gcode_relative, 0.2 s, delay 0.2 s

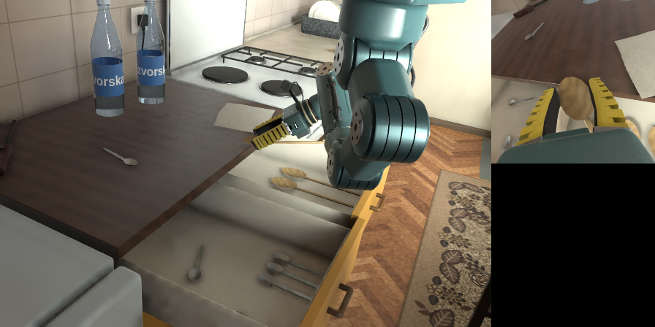R -59 -323 891, 58 -57 -58, -70 -72 0, 52. Base. Camera 646 423 1359, -59 -65 -47, -77 63 9

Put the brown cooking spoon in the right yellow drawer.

G91 G1 X-6.1 Y-2.3 Z-37.6 A-0.4 B0.2 C-7.9 S38.8
